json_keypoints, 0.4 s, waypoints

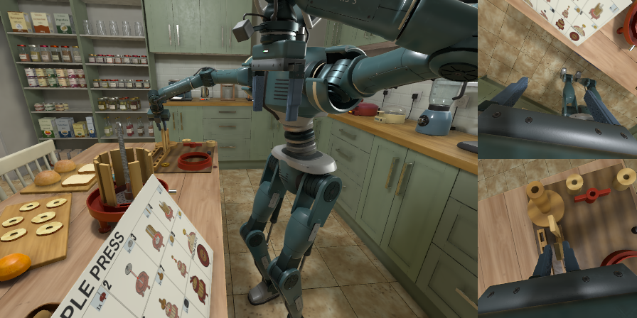R 414 -675 174, -18 -42 -89, -92 40 0, 22. L 329 307 420, 0 0 -100, 0 -100 0, 110. Base. Camera 599 700 490, -42 -84 -35, -90 44 2
{"right": {"points": [436.1, -624.0, 280.2, 433.5, -683.0, 173.7, 395.4, -666.5, 173.6]}, "left": {"points": [328.6, 306.6, 539.7, 328.6, 241.6, 419.7, 328.7, 371.6, 419.7]}, "base": [0.0, 0.0, 0.000]}

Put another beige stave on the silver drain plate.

{"right": {"points": [434.4, -623.5, 262.3, 432.2, -682.6, 155.8, 394.0, -666.3, 155.7]}, "base": [-0.5, -0.2, 0.000]}
